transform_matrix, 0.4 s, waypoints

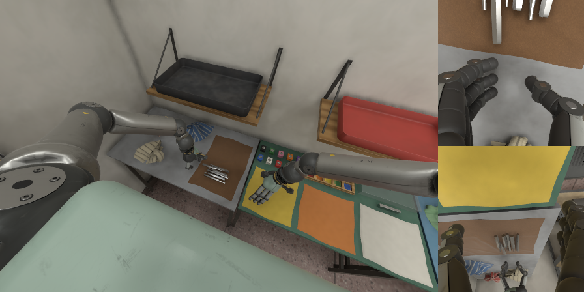R 462 -41 107, 0 34 -94, -100 0 0, 126, tips 0 -75 145, 23 74 147, 0 74 147, -23 74 147. L 483 340 48, 10 1 -99, -100 0 -10, 36, tips 0 28 145, 23 -25 146, 0 -25 146, -23 -26 147. Base. Head 23 54. Camera 123 29 847, 53 22 -82, 39 -92 0
right matrix: 0.001 -1.000 0.001 0.462 -0.939 0.000 0.343 -0.041 -0.343 -0.002 -0.939 0.107; gripper: 0.126; thumb: 0.000 -0.075 0.145; index: 0.023 0.074 0.147; middle: 0.000 0.074 0.147; ring: -0.023 0.074 0.147
left matrix: 0.004 -0.995 0.100 0.483 -1.000 -0.003 0.009 0.340 -0.009 -0.100 -0.995 0.048; gripper: 0.036; thumb: 0.000 0.028 0.145; index: 0.023 -0.025 0.146; middle: 0.000 -0.025 0.146; ring: -0.023 -0.026 0.147
base: 0.000 0.000 0.000
head: 0.397 0.950

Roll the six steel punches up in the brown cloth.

right matrix: 0.001 -1.000 0.001 0.462 -0.939 0.000 0.343 -0.041 -0.343 -0.001 -0.939 0.107
left matrix: 0.003 -1.000 0.002 0.492 -1.000 -0.003 0.005 0.342 -0.005 -0.002 -1.000 0.027; thumb: 0.000 0.027 0.144; index: 0.023 -0.026 0.147; middle: 0.000 -0.026 0.147
head: 0.395 0.948
